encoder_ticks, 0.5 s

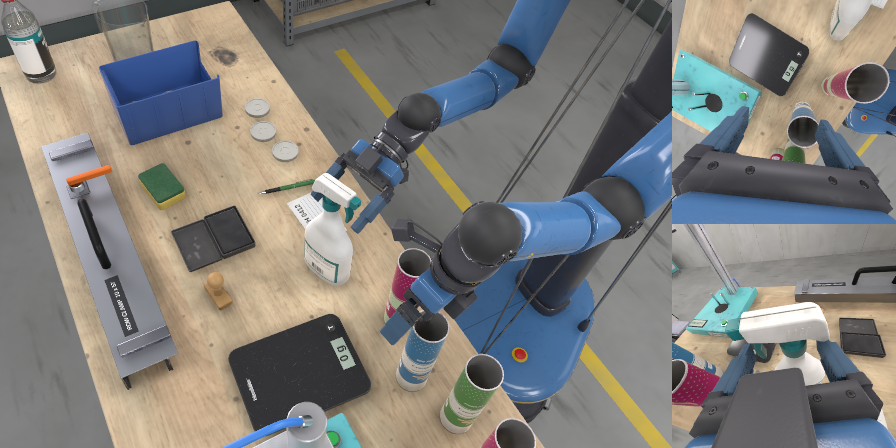R joints -17 9 98 1 -44 -1, 663 -34 1106, 86 27 -44, 30 -95 0, 88. L joints 4 39 83 9 -108 106, 675 220 1153, 23 -13 -96, -94 -28 -18, 94. Torso joints 831. Camera 1016 523 1955, -32 -50 -80, -88 47 5
1854,2155,3167,2058,1549,2039,88,2088,2486,2992,2149,814,3252,94,831

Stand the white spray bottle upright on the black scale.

1857,2111,3229,2062,1531,2034,88,2088,2487,2991,2149,815,3252,94,831
